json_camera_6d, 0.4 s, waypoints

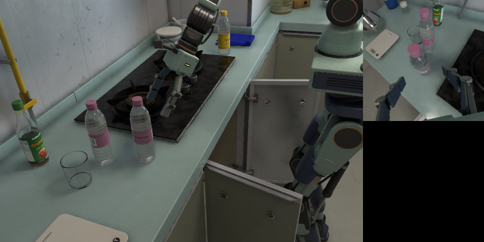R -72 -53 1055, -45 85 26, -42 -47 78, 105. Camera 1512, -7 -84 -54
{"arm": {"position": [-0.072, -0.053, 1.055], "rotation": [-0.783, -0.241, -0.574, -0.425, -0.467, 0.776], "gripper": 0.105}}

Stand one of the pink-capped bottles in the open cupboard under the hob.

{"arm": {"position": [-0.126, 0.014, 1.059], "rotation": [-0.758, -0.255, -0.600, -0.453, -0.456, 0.766], "gripper": 0.105}}
